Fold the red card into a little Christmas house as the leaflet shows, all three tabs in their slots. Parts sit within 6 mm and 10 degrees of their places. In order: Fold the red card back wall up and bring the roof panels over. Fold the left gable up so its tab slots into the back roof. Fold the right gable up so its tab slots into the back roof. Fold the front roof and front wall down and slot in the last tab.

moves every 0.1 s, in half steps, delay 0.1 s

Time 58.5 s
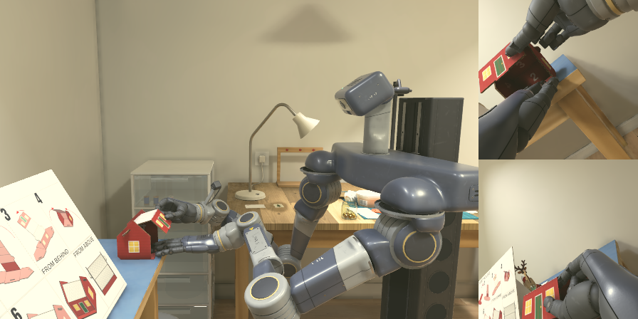C509 R447581509479505402411458517004t520533624i515561625m506543571r490541563l479539557e544637558 L459617503452588500588548501030t555396574i527356597m504347602r482356598l460377585e517599426

R499504494506502538500t495498500l500500501 Li500506507
R501504494505500534500r500500501 Lm501506506
R501502494504500526500m500500501 L504520500499500488500i500506506
R501500494504500518500 Li499507507
Li500506506
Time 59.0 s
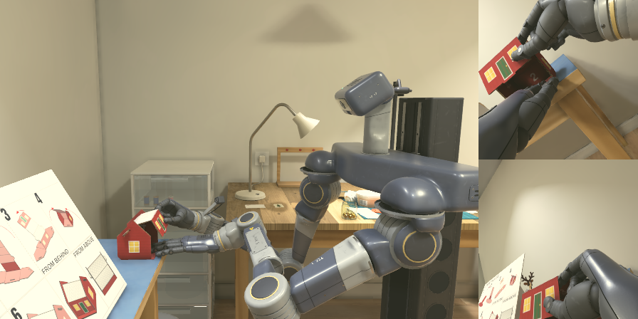C509 R446582510476501403426436518005t520533624i515562625m506543572r491541564l479539558e544638554 L459617503452588500588548501029t555396574i527357598m504347603r482356598l460377585e517599426

hold
Li500505505
hold
R503498492502498496500 Li500505504
R503496494500498484500 Li500505504m501505505
R505494493500496474500l500500501 Li500505504
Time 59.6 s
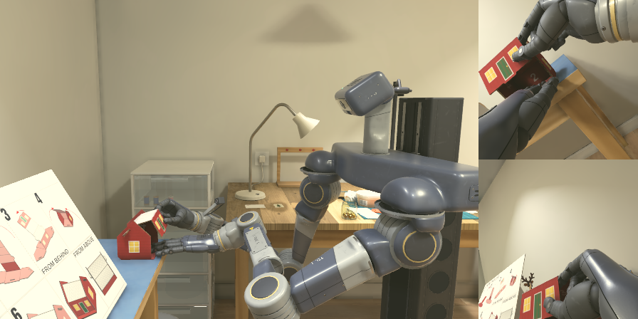C509 R446582510476502403422440518005t520533624i515562625m506543573r491541564l479539558e544638554 L459617503452588500588548501029t555396574i527357598m504347603r482356598l460377585e517599426

R503494492497496470500m500500501 Li500504503
R503494492497496466500e493490529 Li500503502r501507508
R503494494499496464500 Li500502501m501504504
R501496494499496464500 Li501501500r501506507
R499496494497496464500 Li501501499r501506506
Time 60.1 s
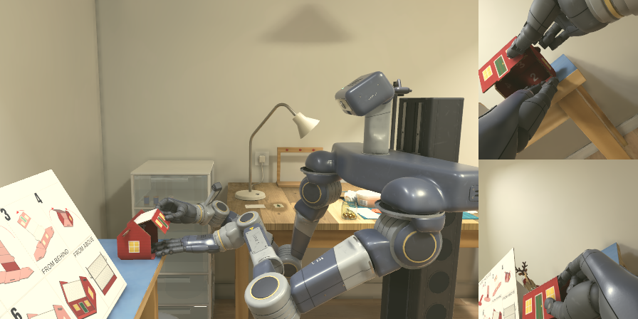C509 R447580509480505402407467517005t518532624i515561625m506543573r490541565l479539559e542636560 L459617503452588500588548501030t555396574i527356597m504347602r482355598l460377585e517599426

R499494494497496464500 Li501500498r501507507
R499494494498496462500 Li501499497
R500496496500498462500 Li501499497m501505506r501507507
R500496496501500464500t499501500i500499501 Li501499497
R498496496503500464500 Li501498495m501506507
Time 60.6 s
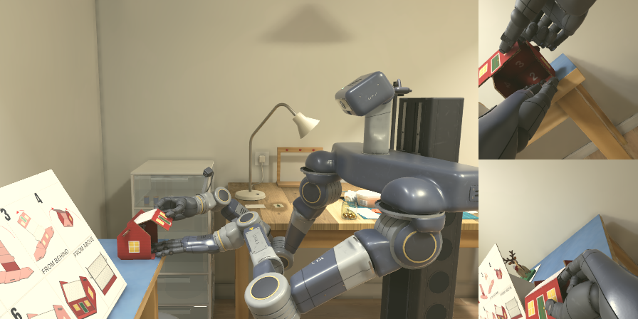C509 R447579509485508402401501516006t516531625i515561625m506543573r490541565l479539559e536630567 L460617503453588500588547501031t555396574i527355595m504345600r482354596l460377585e517599426

R498496498502500462500 Li501498495
R497498506503500466500e469464533 Li501498495m501507508r500508509
R498498516502500474500 Li501497494
R497500532502500484500t499502500 Li501498494r500509510
R496502547503500492500t500499500i500503500 Li501497494r501508509
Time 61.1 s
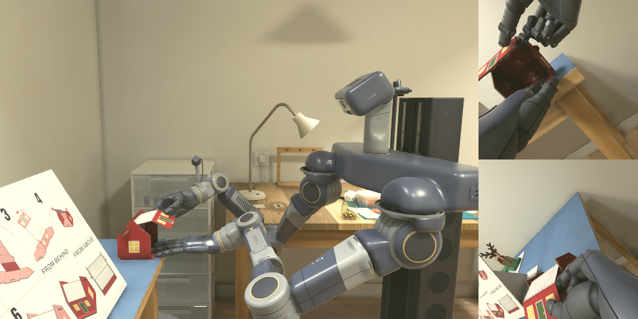C509 R447578512488514402405527516005t516532625i516560626m506543573r490541565l479539559e529623574 L460618503453588499588547501033t555396574i528352591m504345600r482353596l460377585e517599426

R494498545508498499500t500498500m500500501r500499501 Li500501501
R493486533517494506500t500498500 Li499504507
R492476521525492508500 Li499505508m501508509
R493470511529492509500 Li499504505
R492466505531492511500e465440531 Li499501501m501509509
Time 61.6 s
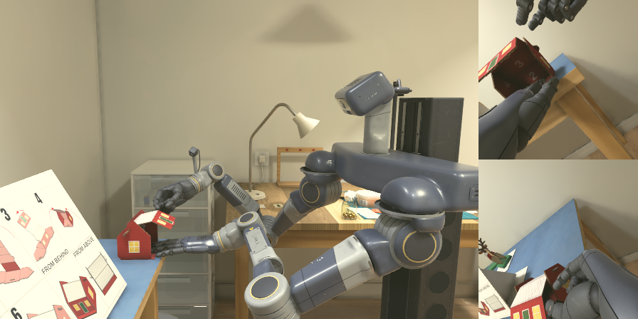C509 R445575521492530405403521515008t515530625i516563626m506543574r491540566l479539559e524614581 L460618503453588499588547501032t555396574i527354594m504345600r482354596l460377585e517599426

R492464503533492511500e465434529 Li499502502
R492464503533492511500e466434523 L502512498i499503504m501509509r501509509
R492464503533490511500 L502504498i499504504m501510510
R494464503533490511500t500498500i500502500 L504492498501500492500i499504504m501510510
R494464501531490511500 L504478500i499503503r501509508
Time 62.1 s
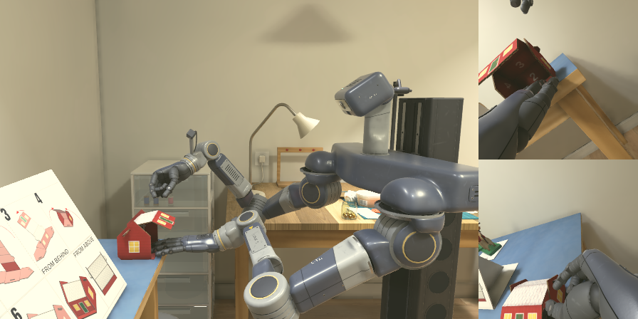C509 R442566523495558419401506510008t515530625i516563625m506543574r491540566l479539559e515595587 L460616503453588499588547501028t555396574i526358598m505349604r483357600l460377585e517599426

R496468500527492510500i499502500 L504474500502502496500i500500501m501508508
R498476502521494508500 L504478498i500498499
R500484500515496507500 L502486498500500498500m500496497r499495496
Lm499492492r499492493
Li501499498m499492492r499492493
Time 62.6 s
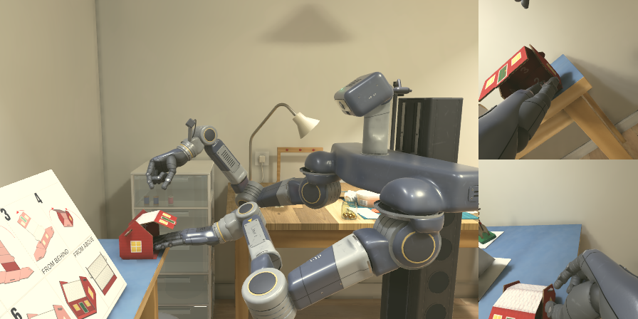C509 R441561524495571430400498506010t515529625i515564625m506543574r491540566l479539559e512586588 L460612503455589500589545500027t555396574i526356597m505351607r483359602l460377585e516597426

L502498498i501498498m499495495
Li500499499
Li500501501r500499498
L502498500i500501501m500499499
Rt500496501i500506501m500500504r500500501 Lm500499498
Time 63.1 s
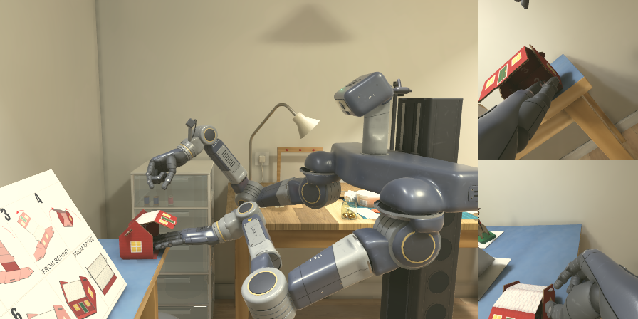C509 R441561524495571430400498506010t515529625i515564625m506543574r491540566l479539559e512586588 L460612503455589500589545500030t555396574i527357597m504346602r482356599l460377585e516597426

Rt499484502i499520502m499502519r500498512l501498505 Lr500499498
Rt500471501i502529501m498522541r498512540l501500526 Lm500499498r500498497
Rt500467498i503532498m496555545r496540554l497524546 Lm500499498
Rt501474496i504520497m498553529r497566540l492559539 Lm500498497r500497497
Ri505512497m500536508r499549517l492562516
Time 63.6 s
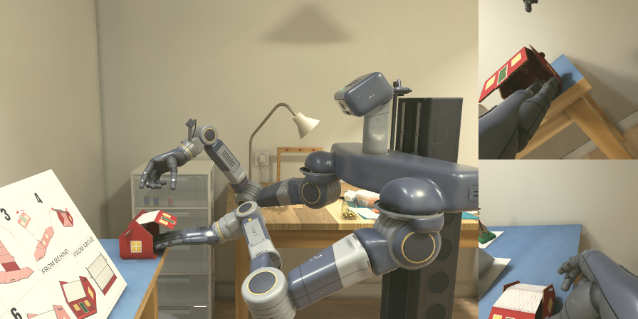C509 R441561524495571430400498506086t515494625i518601625m503589626r487576622l476562607e512586588 L460612503455589500589545500029t555396574i527356596m504349605r483357600l460377585e516597427

Rm501518500r501525501l497538498 Lm500497497r500497497
Rr500511498l500516494 Lr500498497
Rl500506497 Lm500497496
hold
Lm500500499r500499498
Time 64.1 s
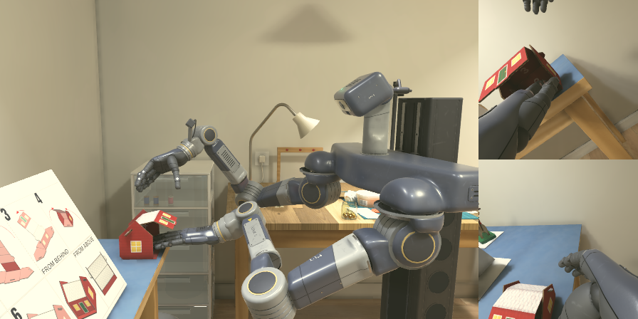C509 R441561524495571430400498506096t515488623i521606624m504606626r487606622l472603603e512586588 L460612503455589500589545500031t555396574i527356596m504346601r483356599l460377585e516597427

Lm500501501r500499498
hold
hold
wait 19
R499502488506500497500t500503501i500497501m500496499r500497500l500498501 L526500498e501500494
R496504478514498497500t500506502i500494502m500496500r500496500l500497502 L550500495500502502500e503504492
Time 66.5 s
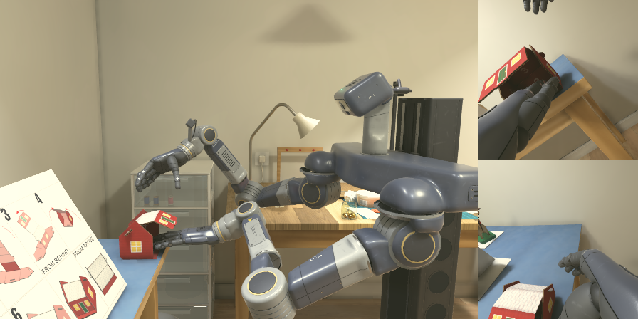C509 R441562524495571430400499506096t515488623i521606624m504606626r487606622l472604603e511585588 L460612503455589500589545500030t555396574i527356596m504347602r483358601l460377585e516597426

R495504470520496496500m500495500r500495500l500497502 L566500492e505512491
R495504468520494494500t500508501i500496501m500500501r500495500l500497501 L572502493500502502500e508516495
R495506468520494494500t500514502i500494501m500499500 L574502495e506514499
R493506469522496494500t499504500i500496500m500496500r500495500l500497501 L570502495500502500500e504510502
R493506467522496494500m500496499 L552502497
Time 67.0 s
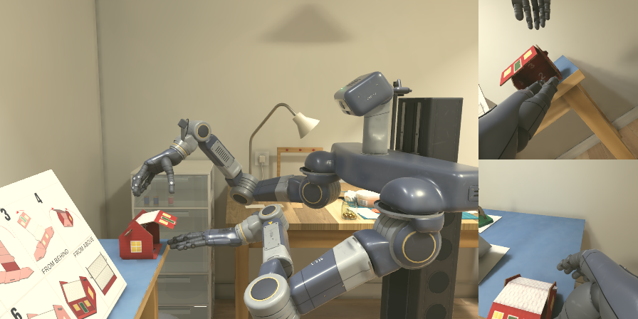C509 R439564516502583444400503501083t515501626i521597626m504602626r487599622l473595607e505575583 L479612501454589501589546499030t555396574i527356596m504347602r483358601l460377585e518600425

R493506467522496496500t500499499i500499499m500496500r500495500l499500500 L534500497
R493508467522496496500i500498499m500495500 L518500498
R495506466522494494500t500503499i500497499m500495500r500495500l499500500
R495506466522494494500t500503500i500496500m500495500
R493508467520496494500t500504500i500494500m500495500r500495500l500498501e481462464
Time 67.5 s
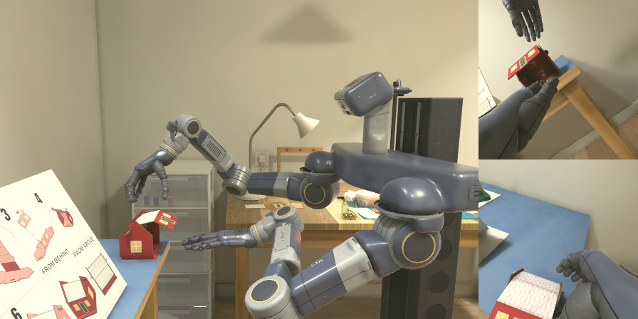C509 R437567508509592462400509498076t515502624i521593625m504594625r487592622l472591608e498565574 L485613501454589501589546498030t555396574i527356596m504347602r483358601l460377585e518601426

R493508467520496494500m500495500r500497500
R495506466522494496500t500505500m500499500r500497500l500499500 L502500498
R495508466522494496500t500515500i500493501m500497500r500498500l500499500
R495508468520496494500t500502500i500497500m500499500
R496506474516498497500t500509500i500494500m500495500
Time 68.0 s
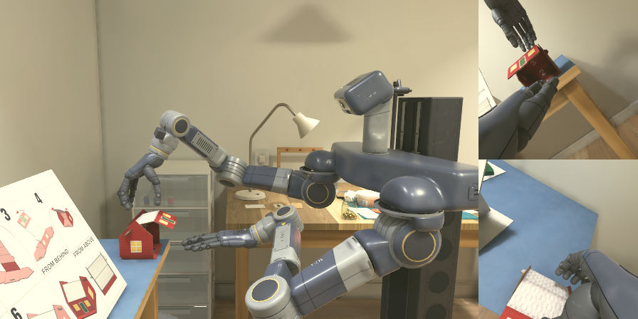C509 R435569500516597482401516495059t515513625i521584626m504589625r487587622l473589609e493557562 L485613501454589501589546498030t555396574i527356596m504347602r483358601l460377585e518600426

R498502482512498497500t500494500i500503500m500498500
R501500490i500503500
hold
hold
hold
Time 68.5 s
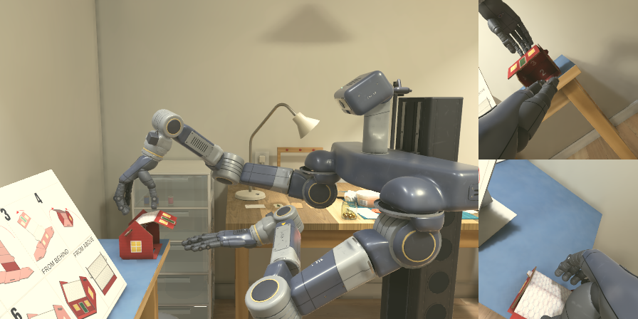C509 R434570497519598489402518496063t515508625i521586625m504586625r487587622l473588609e492555558 L485613501454589501589546498030t555396574i527356596m504347602r483358601l460377585e518600426

R494514499500500500500
R490530499500500498500
R492540499500500496500
R498540498
R502538498 L494500499
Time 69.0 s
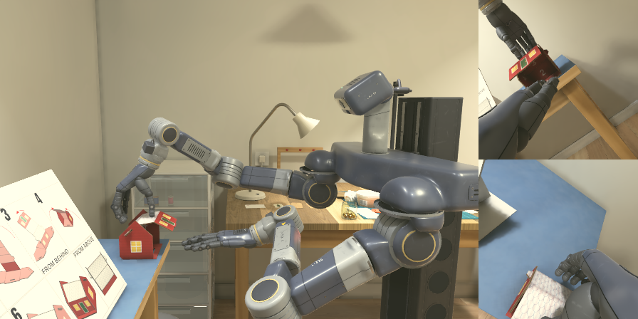C509 R432578497521597488402520495064t515507625i521586625m504586625r487587622l473589609e492560558 L485613501454589501589546498030t555396574i527356596m504347602r483358601l460377585e518600426

R502532500 L484500500
R500524500e500512504 L472502501
R500518498e500506502 L464504499500502498500
R500510498e500500502 L468504499
Rt499500499e500502500 L478502498
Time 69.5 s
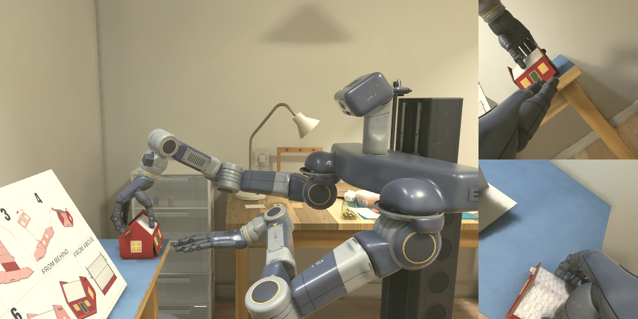C509 R431584497521597488402520496064t515507625i521586625m504586625r487587622l473589609e492562559 L477614501455589501589545497030t555396574i527356596m504347602r483358601l460377585e518600424

L492502499
Rt499501500 L498498498
hold
Rt500502500m500499500
R502500500502500500500
R502504500502500498500t500503500 L494500499
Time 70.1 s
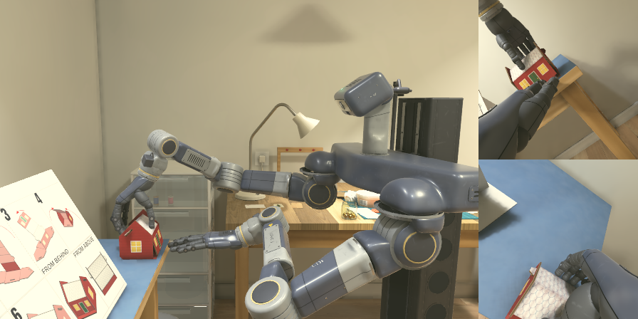C509 R431584497521597489402520496065t515506624i521586625m504587625r487587622l473589609e492563559 L475614501455589501589545497030t555396574i527356596m504347602r483357601l460377585e518600424

R500506498501500494500 L484500500
R500508498501500492500 L478498498
R500508498499500492500t499503501 L476498498
R500506500 L480498498
R502504500502500498500 L484500500
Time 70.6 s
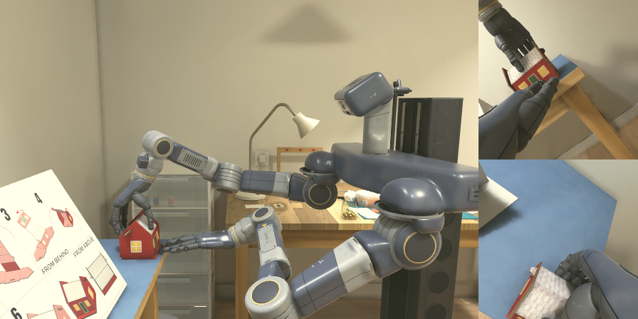C509 R431586497527596489404526496065t515506624i521586625m504586625r487587622l473589609e491563557 L470614501455589501589545497030t555396574i527356596m504347602r483357601l460377585e518600423

R504504500502500498500 L486498499
R504504500 L488498499e498492498
R504504500t500502500r500497500l500498500 L488498497e498492498
R504504500500500498500t500505500i500496500m500497500r500494500l500494500 L486500497m500499499e498494498
R504506500t500507500i500495500r500499500 L486500497
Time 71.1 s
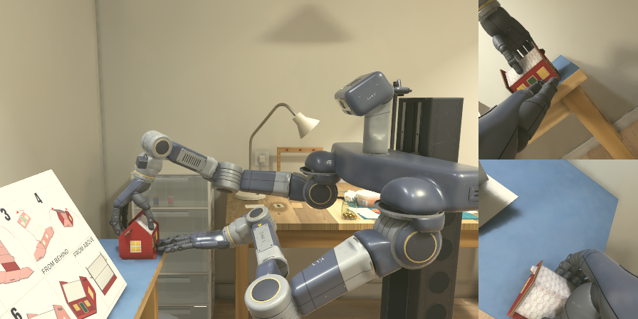C509 R431586497528595489404528496065t515507625i521587625m504587625r487586622l473586609e491562556 L466614501454589501589546497029t555396574i527356596m504348603r483357601l460377585e517598423

R506506497 L488500497m500498498
R508504497502500496500t500507500i500495500m500496500r500499500 L488500497m501498497
R506508497501498494500t500505500i500495500m500497500r500499500 L488500497m501498497
R506510497499498490500t499502500i500495500 L489500495
R506512497499500488500t499501500i500496500r500499500 Lm502496495
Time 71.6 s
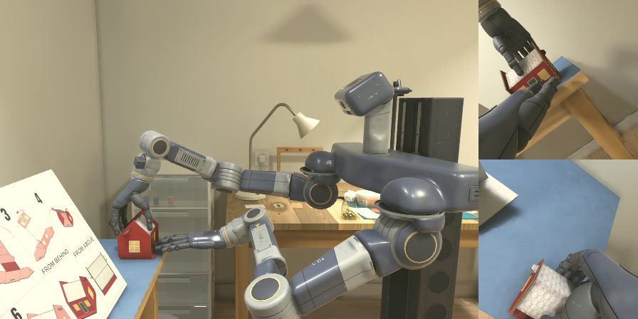C509 R431586497531595489405530496063t516509625i521588625m504588625r487587621l473583609e491562555 L464613501453588501588547497028t555396574i527356596m504350605r483357600l460377585e517598423

R508514497501500490500t499500500m500497500 L496502496m502495494
R508512497t499500500i500497501 L502502496m502494493
R508508497500500498500t499502500 L512502497
R508502497500500502500t499504500i500495500m500495500 L526500500m500495494
R506496499501500508500t499510500i500494500r500498500l500499500 L540498500500500496500m500498498
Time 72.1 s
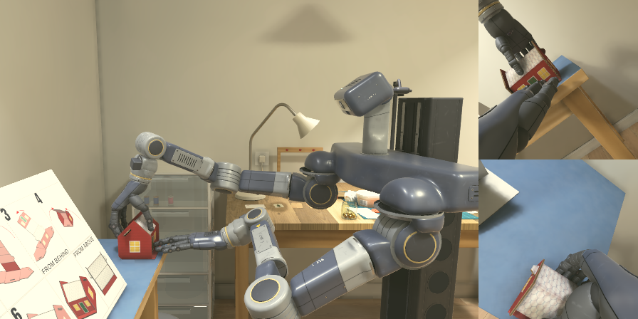C509 R431587497533594490405532496066t515506624i521587626m504587625r487587621l473583609e491562554 L467614501454589501589546498031t555396574i527356596m506345599r483357600l460377585e518599423

R506494499499500510500t500509500m500497500r500499500 L546498502m499501502
R504494500499500508500t500503500i500499500m500499500 L544498502m499502504e501502506
R500496500499500506500t501500500i500501500m500501500r500501500l500501500 L540500502e500500504
R500498498500500504500t500499500i500503500m500502500r500503500l500502500 L526500500
Rt500501500i500501500m500501500r500501500l500501500 L512500499m500501501
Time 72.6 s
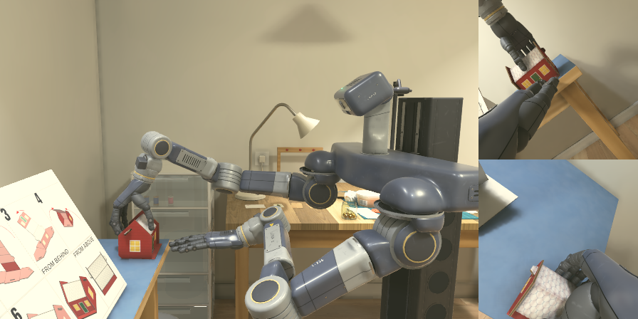C509 R431586497527596489404527496067t516505624i521587626m504587625r487587621l473583609e491563557 L477614501455589501589545498030t555396574i527356596m504346602r483357600l460377585e518600424

R504498498t500499500i500502500m500502500r500502500l500502500
Rt500494500i500506500m500506500r500507500l500506500
Rm500506500l500509499
hold
Rl500506498
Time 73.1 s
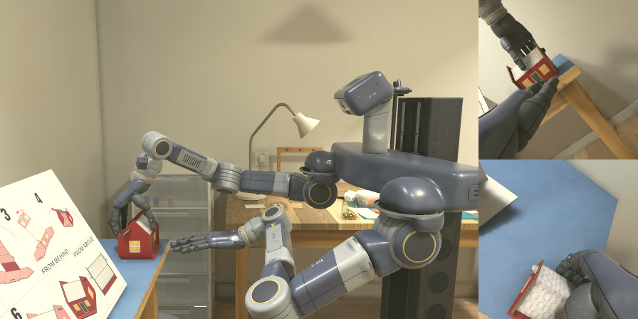C509 R431586497527596489404526496080t515499624i521594626m504594625r487595621l473593608e491563557 L477614501455589501589545497030t555396574i527356596m504346602r483357600l460377585e518600424

hold
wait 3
R502480500 L520492482500506500500
R504458500500502502500 L539482462500510498500
R510442499500502504500 L545474444500514496500e516502436
R515434505499502508500 L542468432499516494500e521498422
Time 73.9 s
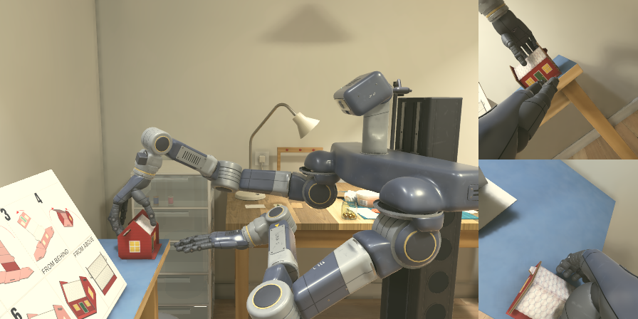C509 R431581497526596489403525497080t515499624i521594626m504594625r487595621l473595607e491559556 L483611496456590503590544493030t555396574i527356596m504346602r483357600l460377585e520601416

R525428514499502514500e512466523 L533466425499514494500e528496417
R536426523500502520500t500496500i500505500m500505500r500504500l499504498 L525464425499512494500e534496418
R547436530500500524500t500495500i500506500m500506500r500506500l499505498 L520470438500512496500e538498430
R554450537498500526500t500497500i500504500m500504500r500504500l499504498 L516478452500508496500e531498449
R557464549499500528500t500494499i500504500m500506500r500506500l499506497 L510488473500504498500
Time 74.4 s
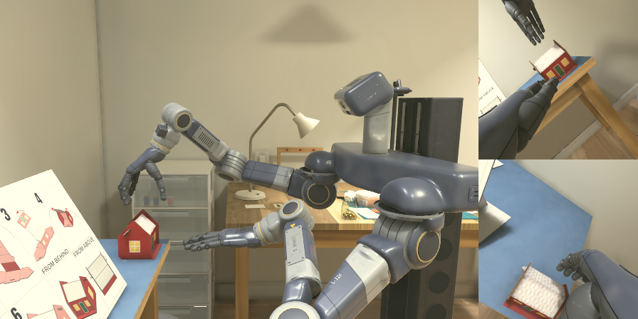C509 R440563503508599489400508498089t515495624i521599626m504599625r487599621l472597606e497553568 L490603477461592509590540481030t555396574i527356596m504346602r483357600l460377585e529600396

R562478556499500530500t500496500i500504500m500504500r500504500 L505494489
R562484558499500530500t500494499i500505499m500506500r500506500l500506497 L502498498
R560486557499498528500
R548490544500498522500
R535492529502500516500l500501499e529514535
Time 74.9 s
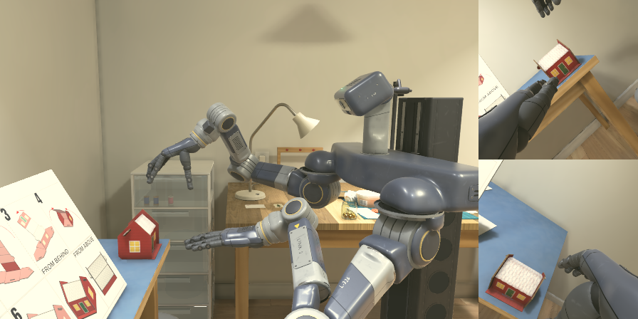C509 R454557518480597487402479497096t515488623i522605625m504606626r487607621l472604603e508560587 L491602475462592509590539480030t555396574i527356596m504346602r483357600l460377585e530600394

R519496514501500508500e518504518
hold
hold
hold
hold
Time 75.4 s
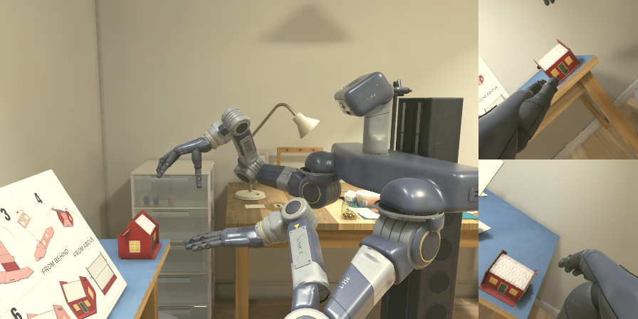C509 R457556521475596488403474497096t515488623i522605624m504606626r487607621l473601604e511560590 L491602475462592509590539480030t555396574i527356596m504346602r483357600l460377585e530600395

Lr499498497
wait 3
Lr500497497
hold
Lr500497496
Lr500498497
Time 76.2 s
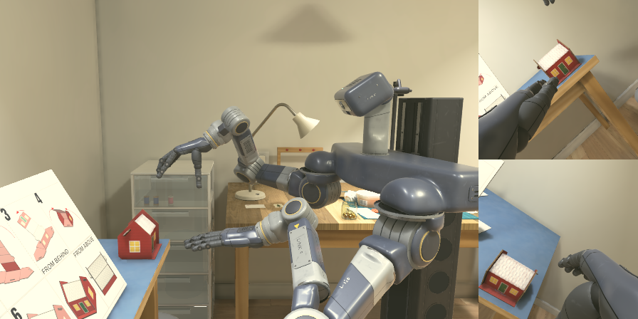C509 R457556521475596488403474497096t515488623i522605624m504606626r487607621l473601604e511560590 L491602475462592509590539480030t555396574i527356596m504346602r482355598l460377585e530600395

Lr500500499
Lr500501501
Lr500501501
hold
hold
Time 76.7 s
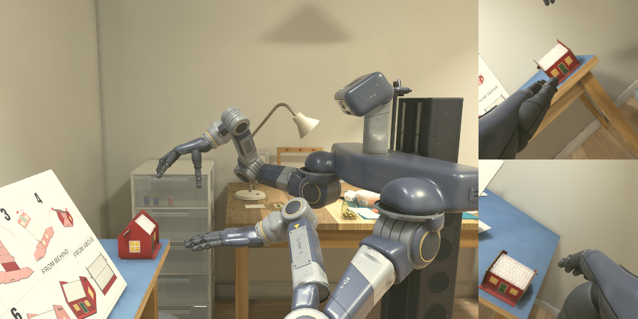C509 R457556521475596488403474497096t515488623i522605624m504606626r487607621l473601604e511560590 L491602475462592509590539480030t555396574i527356596m504346602r482355597l460377585e530600395

done
